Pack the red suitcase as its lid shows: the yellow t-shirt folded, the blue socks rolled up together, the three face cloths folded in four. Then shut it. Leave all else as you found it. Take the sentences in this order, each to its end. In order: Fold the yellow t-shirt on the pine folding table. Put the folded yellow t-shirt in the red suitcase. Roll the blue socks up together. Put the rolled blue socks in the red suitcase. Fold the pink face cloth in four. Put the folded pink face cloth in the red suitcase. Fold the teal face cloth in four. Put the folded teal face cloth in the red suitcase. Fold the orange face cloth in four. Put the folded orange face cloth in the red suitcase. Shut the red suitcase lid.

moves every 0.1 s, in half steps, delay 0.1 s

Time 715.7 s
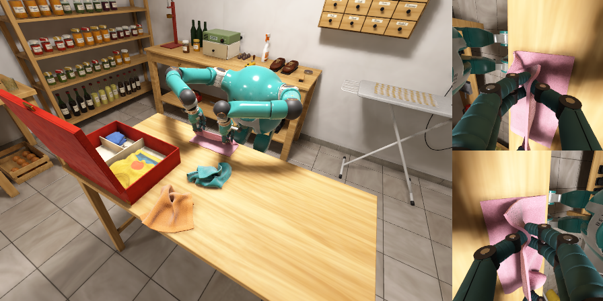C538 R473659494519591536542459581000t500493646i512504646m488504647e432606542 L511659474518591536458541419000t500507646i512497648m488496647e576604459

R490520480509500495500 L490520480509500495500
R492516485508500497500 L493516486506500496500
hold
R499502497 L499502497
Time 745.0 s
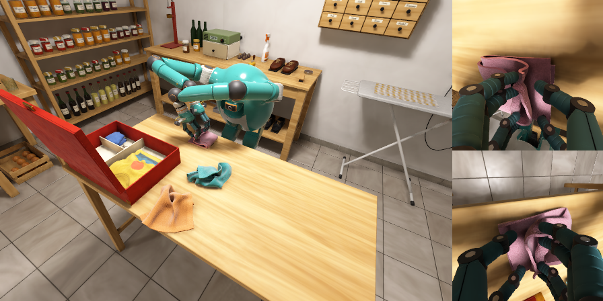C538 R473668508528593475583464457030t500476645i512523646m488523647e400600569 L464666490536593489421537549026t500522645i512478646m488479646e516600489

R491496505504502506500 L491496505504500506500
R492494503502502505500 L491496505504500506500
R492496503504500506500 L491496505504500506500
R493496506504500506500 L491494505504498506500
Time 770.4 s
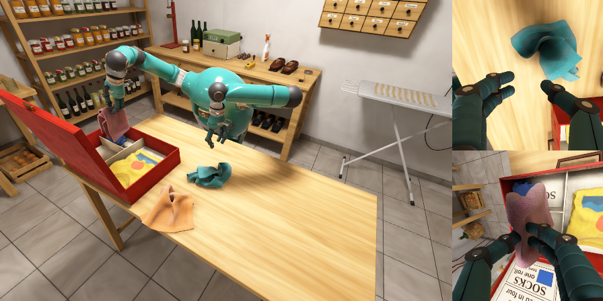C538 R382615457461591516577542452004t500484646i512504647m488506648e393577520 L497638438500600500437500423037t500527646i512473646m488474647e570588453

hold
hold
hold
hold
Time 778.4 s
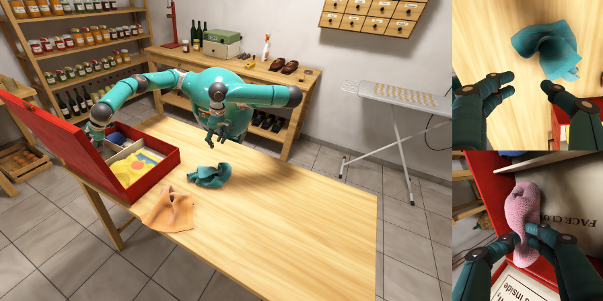C538 R354653441444581519567557453004t500483646i512504647m488505647e396604505 L497638438500600500436500423037t500527646i512473646m488474647e570588453

R504504497499498497500
R506506496498498495500
R509510495497498492500
R512512492495498491500
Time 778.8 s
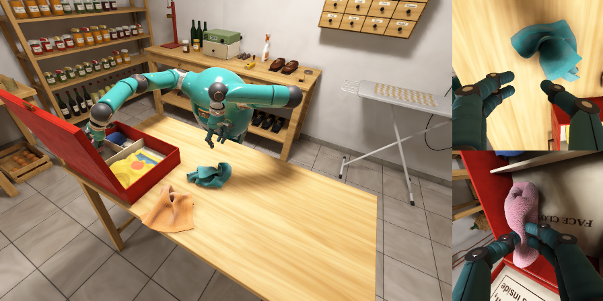C538 R355653441446583517569555453004t500483646i512504647m488505647e396605505 L497638438500600500436500423037t500527646i512473646m488474647e570588453

R512514492495498491500
R511512492494498489500
R510512493494500489500
R509510495496500489500
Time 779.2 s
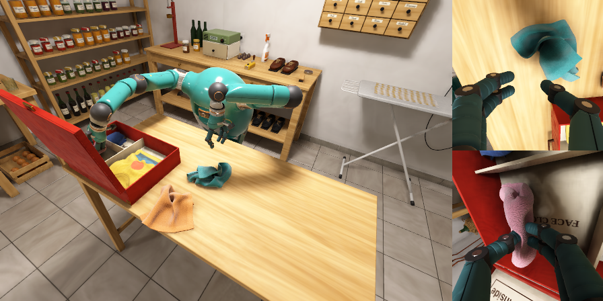C538 R358656439453587513574547452004t500484646i512504647m488506647e395605505 L497638438500600500437500423037t500527646i512473646m488474647e570588453

R509512495496498489500
R509510495494498489500
R507510494494498489500
R506508496494498489500
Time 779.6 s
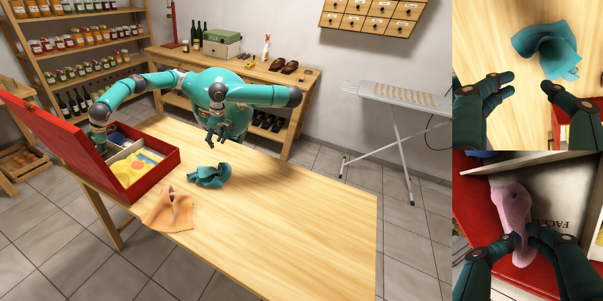C538 R360659438460591510577540451004t500484646i512504647m488506647e393606506 L497638438500600500437500423037t500527646i512473646m488474647e570588453

R506510496495498491500
R506508496495498491500
R506508496494498489500i500477487
R505508498494498489500
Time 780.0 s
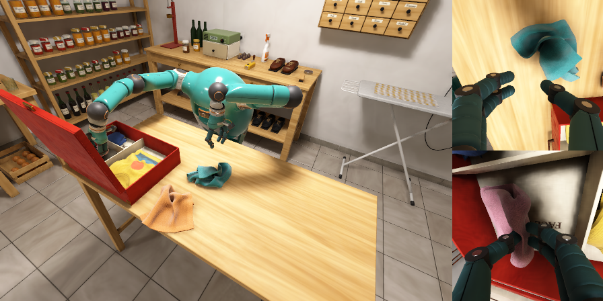C538 R361661437466594506581532450004t500484645i512505647m488506648e391606507 L497638438500600500437500423037t500527646i512473646m488474647e570588453

R505508498496498489500
R505508498496498489500
R504508497493500490500
R503506499493500490500
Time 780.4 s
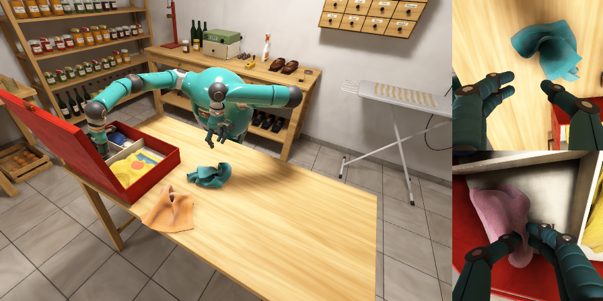C538 R363663436474596502583524450004t500484645i512505648m488506648e388607509 L497638438500600500437500423037t500527646i512473646m488474647e570588453

R503506499494498489500
R503506499494498489500
R503506499496498489500
R503506499496498489500
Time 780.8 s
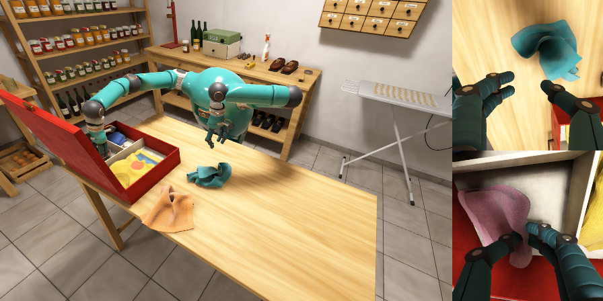C538 R364664436482598498585514450004t500485645i512505648m488506648e384608511 L497638438500600500437500423037t500527646i512473646m488474647e570588453

R500506500494498489500
R500504500494498489500
R500504500494498489500
R500506500493500490500
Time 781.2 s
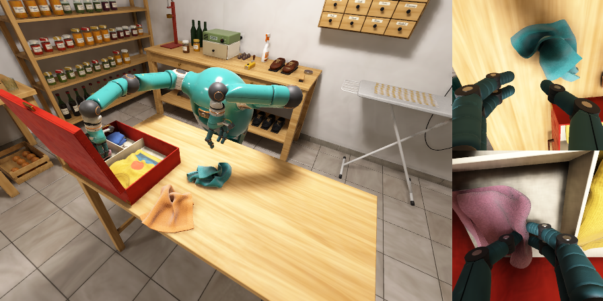C538 R364665436490599494587505451004t500485645i512505648m488507648e382609513 L497638438500600500437500423037t500527646i512473646m488474647e570588453

R498506499495500491500
R498504499496498489500
R500504500494498489500
R500504500494498489500
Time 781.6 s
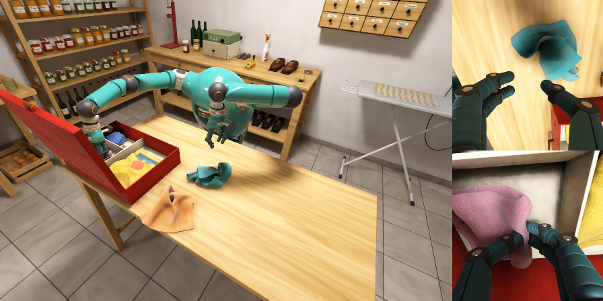C538 R364666436498599490587497451004t500485645i512506648m488507648e379610515 L497638438500600500437500423037t500527646i512473646m488474647e570588453

R500504500494500489500
R500504500494500489500e489500508
R499504502495498491500
R497502501495498491500t500527486
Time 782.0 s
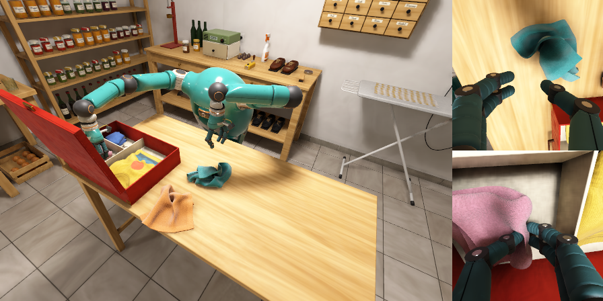C538 R364667436505599487587490452004t500485645i512506648m488507648e378611516 L497638438500600501436500423037t500527646i512473646m488474647e570588453

R498504499494498489500
R498504499494498489500
R500504500495500491500
R500504500496500494500
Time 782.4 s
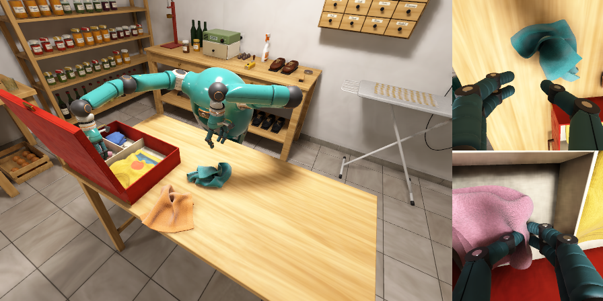C538 R364668436512598483586481453004t500486644i512507648m488507648e376612518 L497638438500600500437500423037t500527646i512473646m488474647e570588453

hold
hold
hold
R496496503499500497500
R494490504496500494500
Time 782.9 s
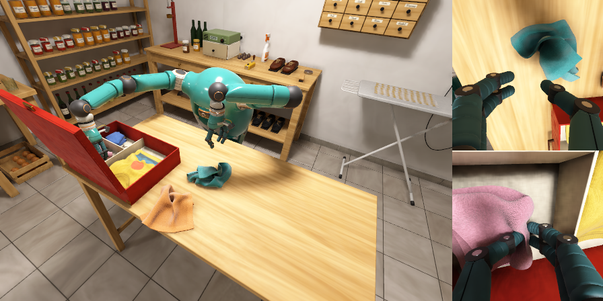C538 R364668436514597482586479454004t500486644i512507648m488507648e375613518 L497638438500600500437500423037t500527646i512473646m488474647e570588453

R490486507494498493500
R488484508493498492500
R485482508491498491500
R486482507491498491500
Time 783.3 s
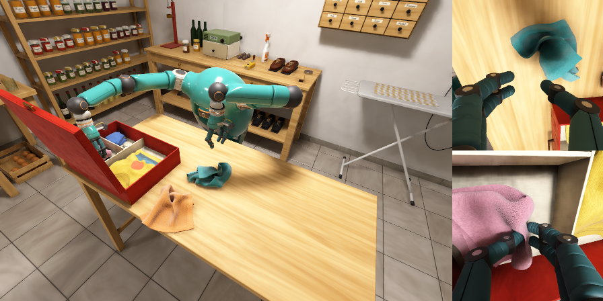C538 R362665437518596479586474455004t500486644i512507648m488507648e373612521 L497638438500600500437500423037t500527646i512473646m488474647e570588453

R485482508493498492500
R487482509493500490500
R485480508493500490500
R482480509493498492500
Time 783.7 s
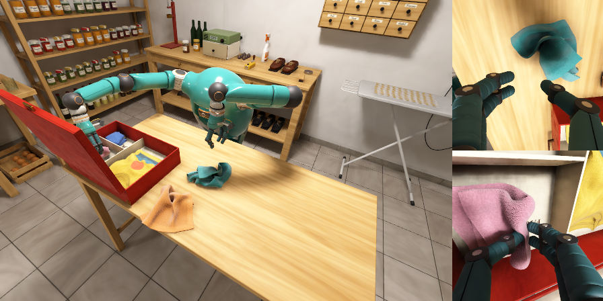C538 R359661438524593473584466458004t500486644i512507648m488507648e370612524 L497638438500600500437500423037t500527646i512473646m488474647e570588453

R482478509491498491500
R482478511492498489500
R482480511493498490500
R484482510493498490500
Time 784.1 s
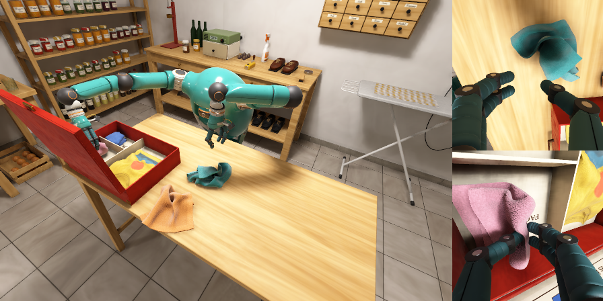C538 R356656440531590468582458461004t500486644i512507648m488507648e368612527 L497638438500600500437500423037t500527646i512473646m488474647e570588453

R485484508493498492500
R488486508493498492500
R491492505493498490500
R495498502495500491500
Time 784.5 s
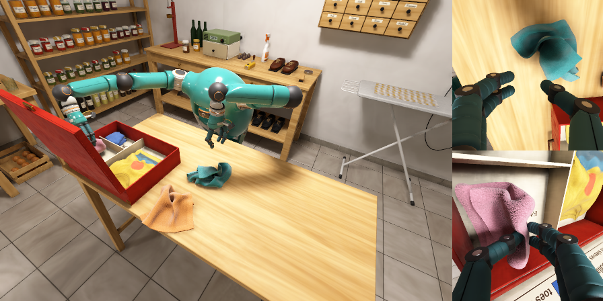C538 R353653442537586464580451464004t500486644i512507648m488507648e367612528 L497638438500600500437500423037t500527646i512473646m488474647e570588453

R506508496496498494500
R512516492498498495500
R518524491501500494500
R518530489501500494500
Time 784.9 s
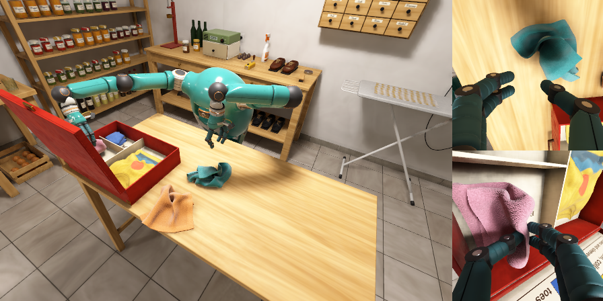C538 R353654442542583463577446466004t500486644i512507649m488507648e367614527 L497638438500600500437500423037t500527646i512473646m488474647e570588453

R519530487501500494500
R518530489
R518526489502500496500
R518524491
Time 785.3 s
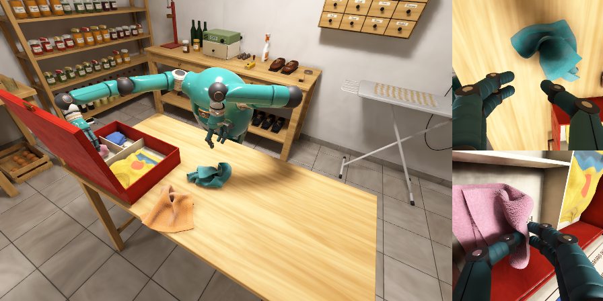C538 R358660439545582463575443466004t500486644i512507649m488508648e368618526 L497638438500600500437500423037t500527646i512473646m488474647e570588453

R518524489504500497500e510506487
R515524492e508504488
R513518491503500499500e509504491
R509516495
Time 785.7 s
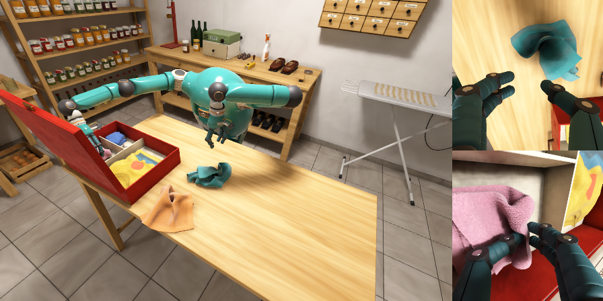C538 R361665437546582465574443464004t500486644i512507649m488508648e370620523 L497638438500600500437500423037t500527646i512473646m488474647e570587454

R504508497
R500502500
hold
hold
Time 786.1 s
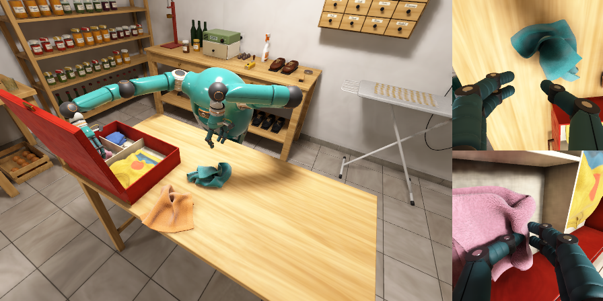C538 R363667437546582466574443464004t500487644i512507649m488508648e370621523 L497638438500600500436500423037t500527646i512473646m488474647e570588453

R499498502501500503500
R496492503502500505500
R494486504503500508500
R493482506504502511500
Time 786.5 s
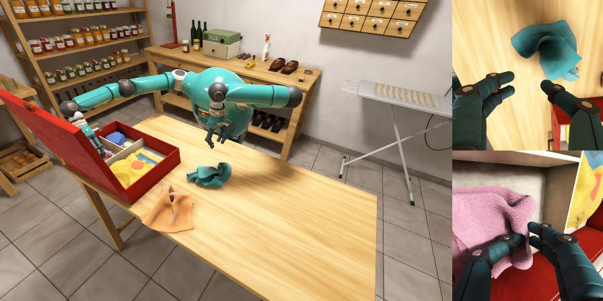C538 R362666437543584467576446463004t500486644i512507649m488508648e370619523 L497638438500600500437500423037t500527646i512473646m488474647e570588453

R491480505503502512500
R491480505505502513500
R491480505506502511500
R491480505504502511500
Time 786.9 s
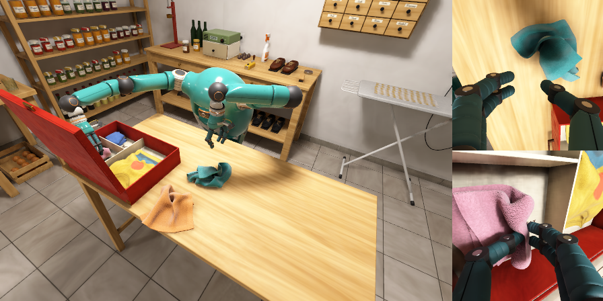C538 R360662438535588469580454461004t500486644i512507648m488507648e369616525 L497638438500600500437500423037t500527646i512473646m488474647e570588453

R490480507503500512500
R490478507505500513500
R490478507505502513500
R489478506503502512500
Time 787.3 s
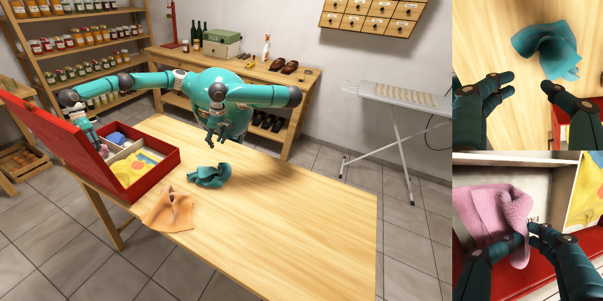C538 R358658439527592471583463459004t500486644i512507648m488507648e369612525 L497638438500600500437500423037t500527646i512473646m488474647e570588453

R488478508503502512500
R488478508504502511500
R488478508506502511500
R488480508505502513500
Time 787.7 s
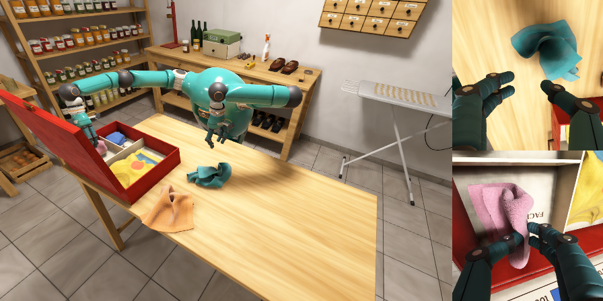C538 R355653441518595473585471457004t500486645i512506648m488507648e369608526 L497638438500600500437500423037t500527646i512473646m488474647e570588453

R489480508503502512500
R488484508503502512500
R489486506506502511500
R488490508506502511500
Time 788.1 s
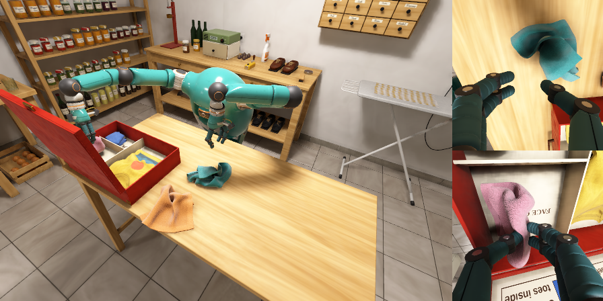C538 R352649443509597476587481455004t500485645i512506648m488507648e370605527 L497638438500600500436500423037t500527646i512473646m488474647e570588453

R489492508506502511500
R488492508505502513500
R489492506505502513500
R490492507506502511500
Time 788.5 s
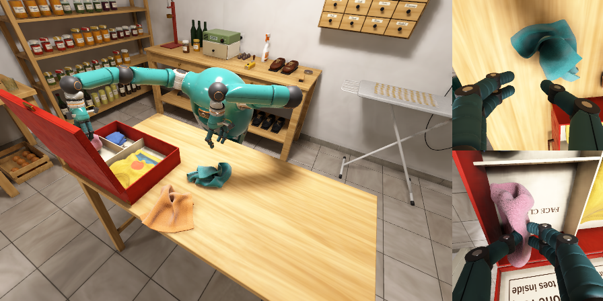C538 R349647444500598480588490453004t500485645i512506648m488506647e371602527 L497638438500600500436500423037t500527646i512473646m488474647e570588453

R490492507506502511500
R489494506506502511500
R488496508506504511500e505488498
R488496508506504511500e505488498
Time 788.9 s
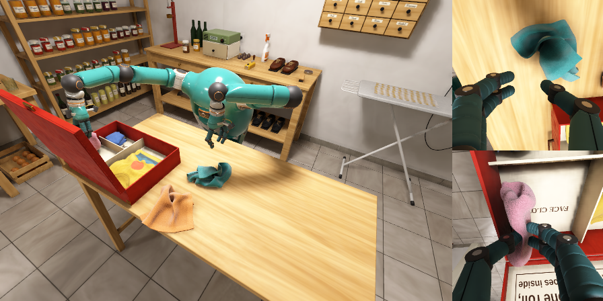C538 R346646446491598484587500451004t500485645i512505648m488506647e371601526 L497638438500600500437500423037t500527646i512473646m488474647e570588453

R488496508506502511500t500528485e504490500
R488500508506502511500
R485502508506502511500
R485504508508502512500
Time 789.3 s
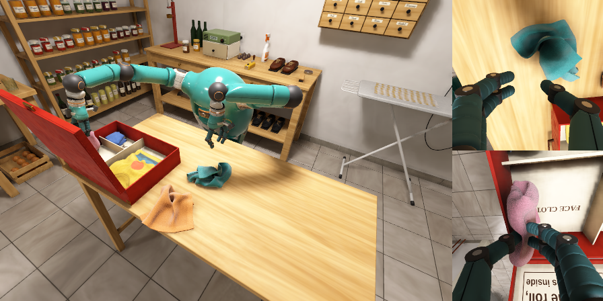C538 R343646448483598488586509450004t500485645i512505647m488506647e372598526 L497638438500600500437500423037t500527646i512473646m488474647e570588453

R485506508508502512500
R485508508506502511500
R485508508505502509500
R489506506504502506500
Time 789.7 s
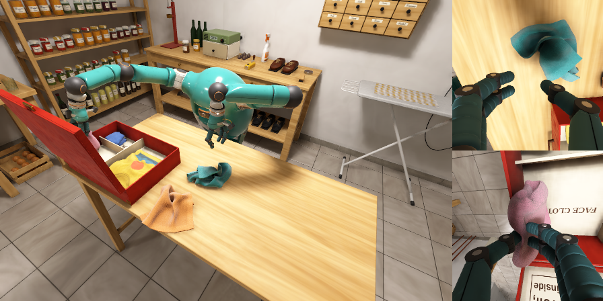C538 R340647450474596493584518449004t500485645i512505647m488506647e373598526 L497638438500600501437500423037t500527646i512473646m488474647e570588453

hold
hold
hold
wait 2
R505490498498500504500
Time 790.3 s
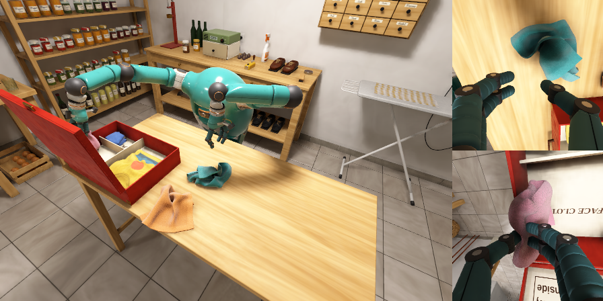C538 R339647450473596494583520449004t500484645i512505647m488505647e373599526 L497638438500600500437500423037t500527646i512473646m488474647e570588453

R512476497497502505500
R520462496497502507500
R525454494496500509500
R529450494496500509500
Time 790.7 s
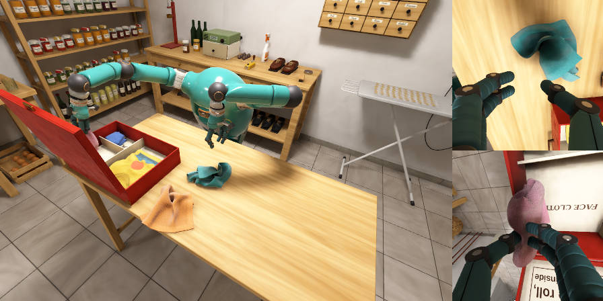C538 R342642449469595492582523448004t500484645i512505647m488506647e373596526 L497638438500600500436500423037t500527646i512473646m488474647e570588453

R530450496495500506500
R532452497495500502500e510470507
R533452500494500499500e509470509
R535452501495498497500e508474511
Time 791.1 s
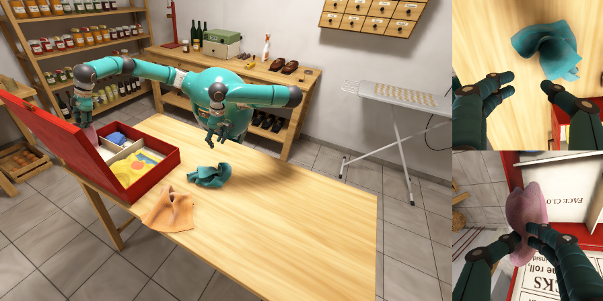C538 R349630448465593488581523446003t500484645i512505647m488506647e375589529 L497638438500600501436500423037t500527646i512473646m488474647e570588453

R533456504495498497500
R535462505497494496500
R538466509498490495500
R541468510501486494500
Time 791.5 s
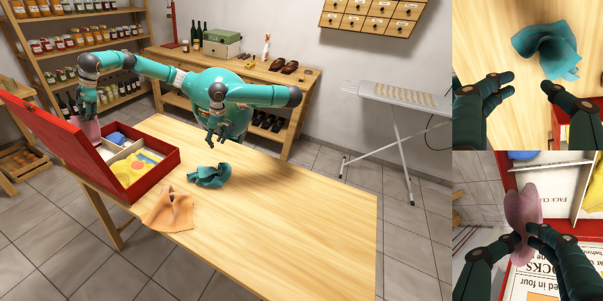C538 R356622449468593484583520449003t500484645i512505647m488506647e376585530 L497638438500600500436500423037t500527646i512473646m488474647e570588453

R542470513503484493500
R547474517503484493500
R548476520503484493500
R540484519503486493500
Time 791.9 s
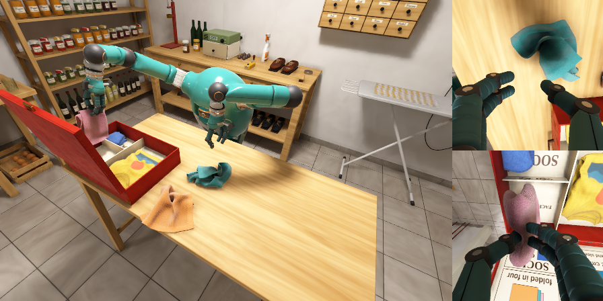C538 R366616452475595482590516458004t500485645i512505647m488506647e376583533 L497638438500600501436500423037t500527646i512473646m488474647e570588453

R529490513503490495500
R515496507
hold
R500500500
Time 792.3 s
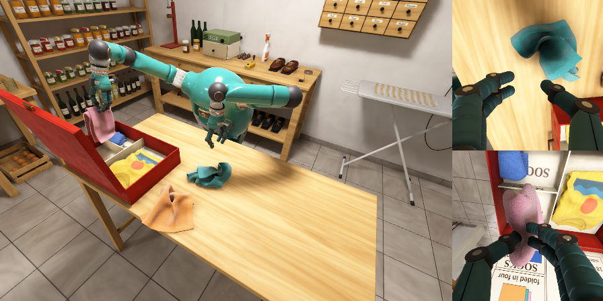C538 R371614455479596482592514464003t500485645i512505647m488506647e375581535 L497638438500600500437500423037t500527646i512473646m488474647e570588453

hold
hold
B499501500
B493504500
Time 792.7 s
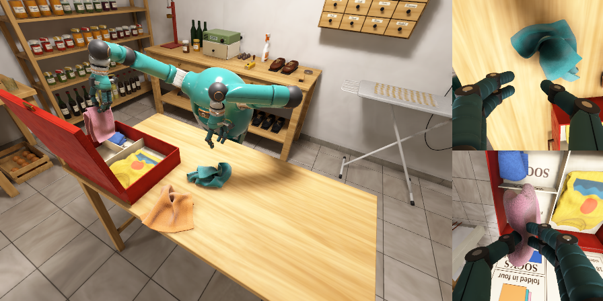C538 R371614455479596482592514464003t500485645i512505647m488506647e375581535 L497638438500600500437500423037t500527646i512473646m488474647e570588453

B482510500
B470517500
B459524500
B452529500
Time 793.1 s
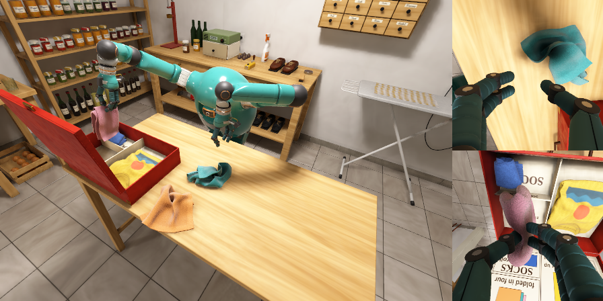C538 R379614460479596483592514464003t500485645i512505647m488506647e382581539 L506638443500600501436501423037t500527646i512473646m488474647e576588457

B448531500
B448530500
B451528501
B458525501
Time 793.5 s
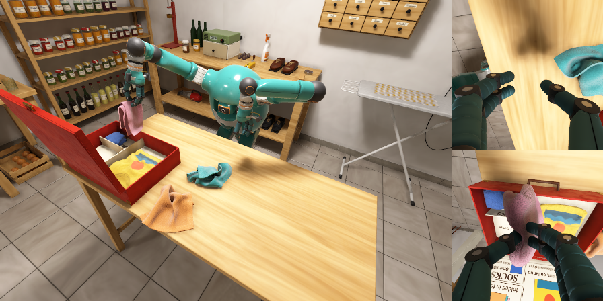C538 R403614473479596482592514464003t500485645i512505647m488506647e404581551 L529638456500600500437500423037t500527646i512473646m488474647e598588470

B467520500
B478513500
hold
hold
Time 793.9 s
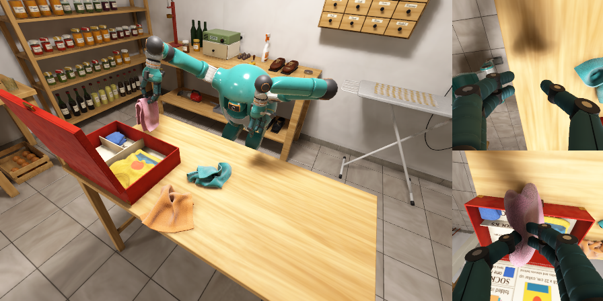C538 R416613480478596482592514464003t500485645i512505647m488506647e419581560 L542638464499600500437500423037t500527646i512473646m488474647e614588479

hold
hold
hold
hold
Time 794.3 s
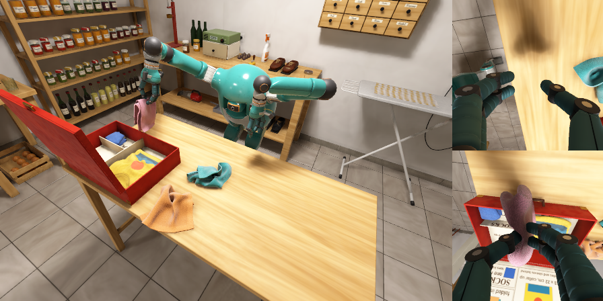C538 R415614479479596482592514464003t500485645i512505647m488506647e419581560 L541638463500600501437500423037t500527646i512473646m488474647e614588479

hold
hold
hold
hold
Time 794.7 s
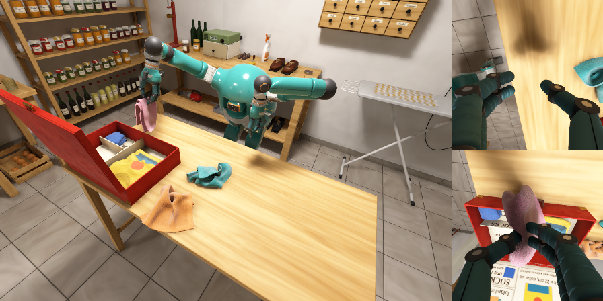C538 R415614479479596482592514464003t500485645i512505647m488506647e419581560 L541638463500600500437500423037t500527646i512473646m488474647e614588479

hold
hold
hold
hold
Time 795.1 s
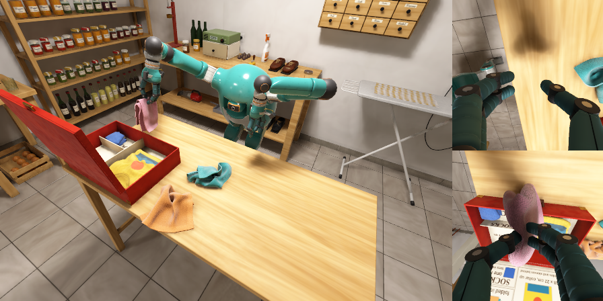C538 R415614479479596482592514464003t500485645i512505647m488506647e419581560 L541638463500600500437500423037t500527646i512473646m488474647e614588479

hold
hold
hold
hold
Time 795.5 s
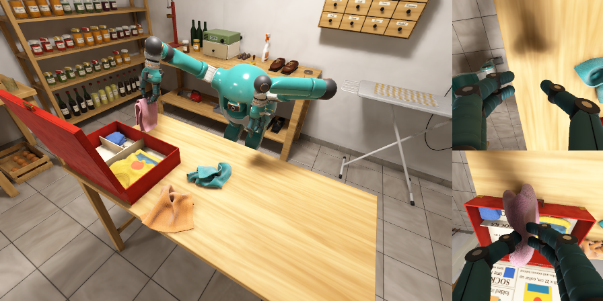C538 R415614479479596482592514464003t500485645i512505647m488506647e419581560 L541638463500600500437500423037t500527646i512473646m488474647e614588479

hold
hold
hold
hold
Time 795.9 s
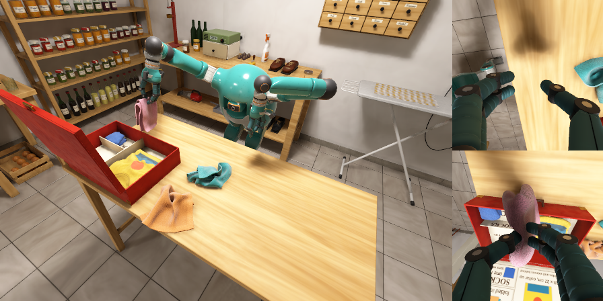C538 R415614479479596482592514464003t500485645i512505647m488506647e419581560 L541638463500600500437500423037t500527646i512473646m488474647e614588479

hold
hold
hold
hold
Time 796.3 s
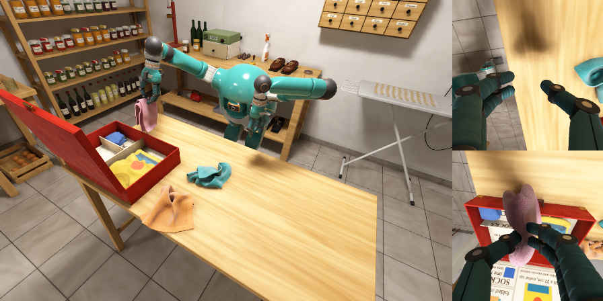C538 R415614479479596482592514464003t500485645i512505647m488506647e419581560 L541638463500600500437500423037t500527646i512473646m488474647e614588479

hold
hold
hold
hold
